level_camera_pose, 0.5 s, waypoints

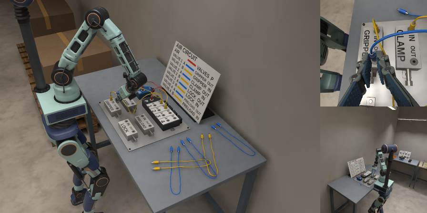R -226 1043 1426, -45 76 48, 73 0 68, 12. Base. Camera 1161, 0 61 79, 100 -1 0
R444761606455576548573500568012 B500500500

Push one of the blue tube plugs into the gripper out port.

R442765607456577547573500569006
